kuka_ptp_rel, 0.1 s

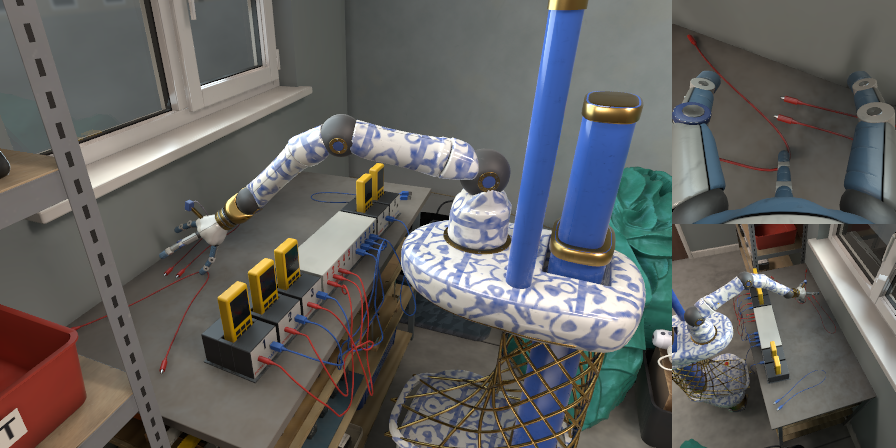R joints -22 69 -14 66 122 21 1, 801 253 838, 71 41 -57, 17 -89 -42, 142, tips 0 -82 147, 71 41 147, -70 40 147. Torso joints 529. Base. Camera -111 1043 1501, 42 -78 -47, -89 -46 -4

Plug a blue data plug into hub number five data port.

PTP_REL {A1 0.00, A2 -0.01, A3 -0.06, A4 0.09, A5 0.16, A6 0.09, A7 -0.13}
